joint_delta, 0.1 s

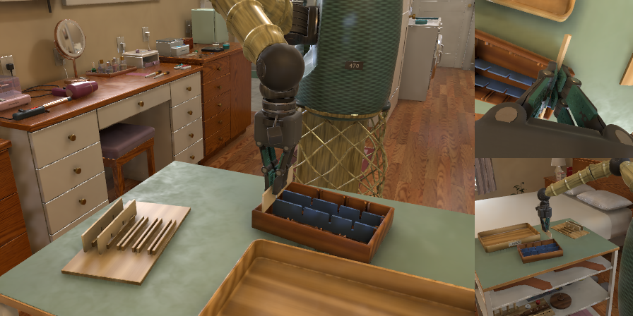R joints 116 29 41 77 -55 -64 51, 901 -227 129, 0 0 -100, -36 -93 0, 3. Torso joints 577. Camera 1672 -229 500, -92 -9 -38, -10 100 -1

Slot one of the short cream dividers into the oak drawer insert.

R506465502524512518574497
